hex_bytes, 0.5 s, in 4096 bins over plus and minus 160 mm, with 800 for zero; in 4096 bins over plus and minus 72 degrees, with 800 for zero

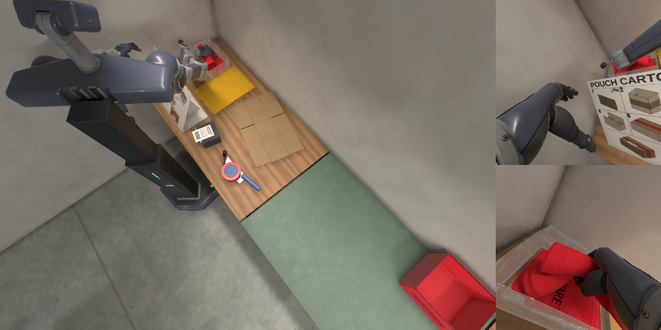R -316 1210 1210, 15 97 20, 77 -24 59, 0, tips 13 50 119, 23 60 126, 3 58 126, -13 55 122, -29 56 110. L -655 963 965, 6 97 25, -24 26 -93, 96, tips 15 12 123, 21 -106 124, 4 -106 125, -13 -107 122, -28 -104 102. Base. Camera 1266, -4 94 33, 100 4 0

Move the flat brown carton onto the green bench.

800800800800800800B817F274282880287981580484F80D7FF8347F080C86E7FA800800800800800800000800800800800800800800800800800800800800800800800800800
